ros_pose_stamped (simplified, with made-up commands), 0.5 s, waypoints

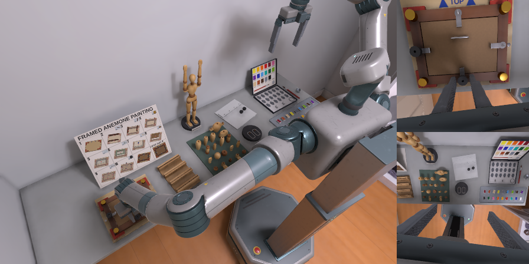R 442 -22 601, 0 0 -100, 0 -100 0, 128. L 234 795 52, 0 0 -100, 20 -98 0, 34. Base. Camera -229 780 1132, 56 -33 -76, -46 -89 5
right_pose: {position: {x: 0.4420, y: -0.0221, z: 0.6008}, orientation: {x: 1.000, y: 0.000, z: -0.001, w: 0.001}}
right_gripper: {position: 0.1280}
left_pose: {position: {x: 0.2342, y: 0.7949, z: 0.0521}, orientation: {x: 0.995, y: 0.102, z: -0.001, w: 0.000}}
left_gripper: {position: 0.0337}
base: {forward: 0.0000, left: 0.0000, turn_left: 0.000}

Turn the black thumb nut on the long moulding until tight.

right_pose: {position: {x: 0.4420, y: -0.0223, z: 0.6006}, orientation: {x: 1.000, y: 0.000, z: -0.001, w: 0.001}}
left_pose: {position: {x: 0.2342, y: 0.7948, z: 0.0520}, orientation: {x: 0.734, y: 0.679, z: -0.002, w: 0.001}}
base: {forward: 0.0001, left: -0.0001, turn_left: 0.000}
